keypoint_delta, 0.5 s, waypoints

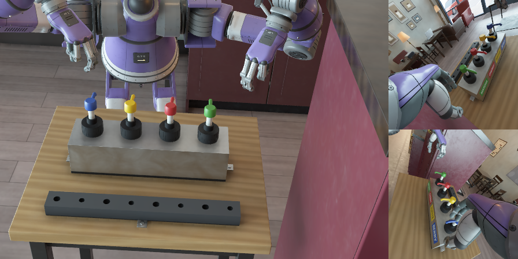R -250 711 1141, 1 100 -1, 77 -1 -63, 46, tips 15 17 124, 24 77 125, 6 77 125, -10 40 66. L 193 723 1111, 0 100 0, 55 0 83, 46, tips 15 -16 124, 24 -77 125, 6 -78 126, -10 -40 66. Base. Camera 1789, 3 63 78, 100 -5 0

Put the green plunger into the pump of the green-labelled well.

R496501501502500498495500504t500499500r500501499 L500500499498501497503501505t500499500i500500500m500500500r500500500 B500500500
